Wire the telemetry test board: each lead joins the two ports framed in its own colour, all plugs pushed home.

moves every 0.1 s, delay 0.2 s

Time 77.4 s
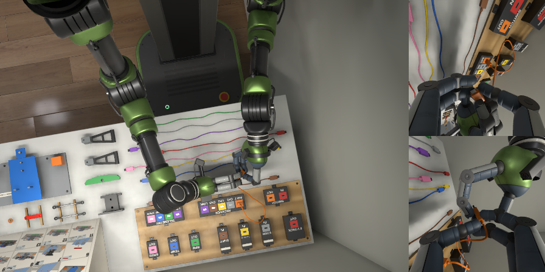C586 R523816247596514524515401495000t500498625i512513634m488498625e439799313 L524820248476577441541453422003t500510629i512491630m488490631e539800380

Lt500499500m500501499
hold
Lt500501500i500499500m500499500
Lt500503500i500497500m500497500
Lt500504500i500496500m500496500
Lt500505500i500495500m500495500
Lt500508500i500493501m500494500
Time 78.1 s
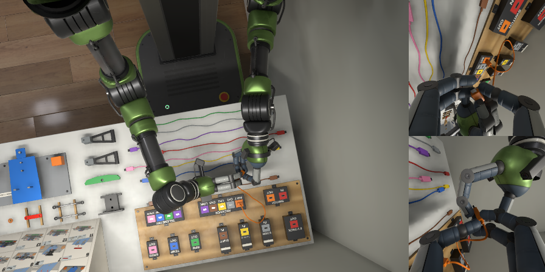C586 R523816247596514524515401495000t500498625i512513634m488498625e439799313 L524819248476577441541453422005t500511629i512491630m488488631e539800380

Lt500506500
hold
Lt500501500i500498500
L500499502
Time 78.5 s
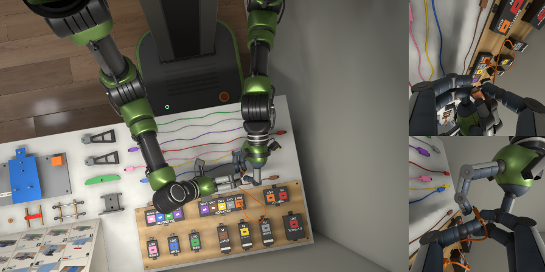C586 R523816247596514524515401495000t500498625i512513634m488498625e439799313 L524819248476577441541453422018t500519629i512484630m488483631e539800380

L502497505501498500500i500499500
L505494510502495502500
R501500500498499500500 L509490518504490504500
R504500498495497502500 L512486524506487505500
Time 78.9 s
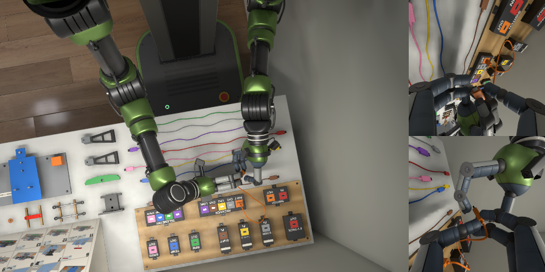C586 R523816247596514524515401495000t500498625i512513634m488498625e439799313 L525819249476577441542454422021t500520629i512482630m488481631e539800380

R509500494490494504500 L512487526507488504500
R514500491486491506500 L511491524508492502500
R517501489483489507500 L508497521508497499500
R518501488481488508500 L506500517508500497500
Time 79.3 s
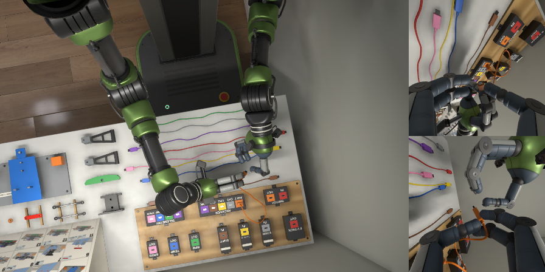C586 R524816247595516526517401501000t500498625i512513634m488498625e440798311 L528816256479579443553460425021t500520629i512482631m488481631e540799384

R518501488480487508500 L505501516508502496500
R518500488480487508500 L505501516508503496500
R518500488481488508500 L505502516508504496500
R518500488481488509500 L504502516508504496500
